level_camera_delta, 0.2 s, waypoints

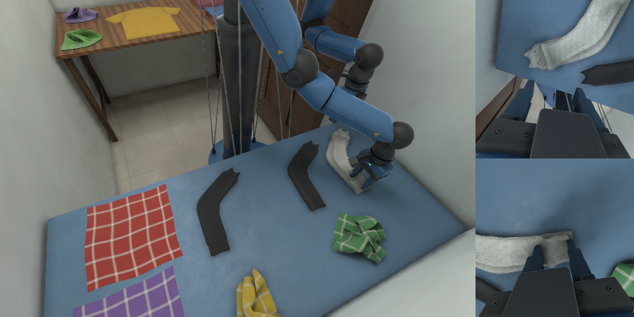R 439 673 429, 0 100 0, 43 0 -90, 42. L 393 577 649, 0 100 0, -82 0 -57, 68. Base. Camera 1444, 2 79 61, 100 -2 0

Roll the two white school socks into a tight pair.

R500502500500500500500 L500500500 B500500500
